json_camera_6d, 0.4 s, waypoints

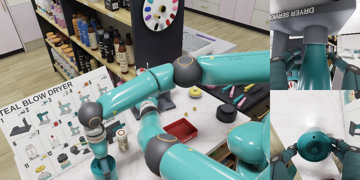R -105 255 776, 7 80 60, -37 -54 76, 77, tips 0 -50 146, 12 45 147, -12 44 147. L 40 26 1040, -6 -29 96, -99 11 -3, 74, tips 0 46 145, 12 -45 146, -12 -46 147. Base. Camera 735, -8 -79 -60
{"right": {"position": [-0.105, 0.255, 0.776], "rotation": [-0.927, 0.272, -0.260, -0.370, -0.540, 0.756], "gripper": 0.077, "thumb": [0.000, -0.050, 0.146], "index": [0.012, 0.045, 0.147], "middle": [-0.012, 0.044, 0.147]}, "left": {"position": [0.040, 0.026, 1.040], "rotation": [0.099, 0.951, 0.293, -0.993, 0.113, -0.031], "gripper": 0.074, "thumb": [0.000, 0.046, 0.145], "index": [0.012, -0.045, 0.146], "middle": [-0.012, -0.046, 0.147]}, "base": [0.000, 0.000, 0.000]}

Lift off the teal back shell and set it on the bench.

{"right": {"position": [-0.106, 0.243, 0.766], "rotation": [-0.927, 0.272, -0.260, -0.370, -0.540, 0.756], "gripper": 0.087, "thumb": [0.000, -0.055, 0.146], "index": [0.012, 0.051, 0.147], "middle": [-0.012, 0.051, 0.147]}, "left": {"position": [0.039, 0.026, 1.041], "rotation": [0.099, 0.951, 0.293, -0.993, 0.113, -0.031], "gripper": 0.074, "thumb": [0.000, 0.046, 0.145], "index": [0.012, -0.045, 0.146], "middle": [-0.012, -0.046, 0.147]}, "base": [0.000, 0.000, 0.000]}
